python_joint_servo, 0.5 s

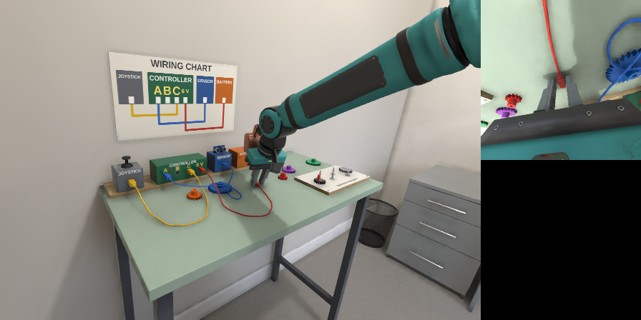R joints -8 3 115 -7 40 18, 724 72 19, 37 -3 -93, 9 100 0, 20. Camera 130 471 328, 83 -46 -32, -46 -88 7
arm.servo_j([-0.137, 0.058, 2.010, -0.129, 0.700, 0.307])
arm.gripper.move(0.020)

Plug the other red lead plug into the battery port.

arm.servo_j([-0.138, 0.060, 2.014, -0.132, 0.693, 0.311])
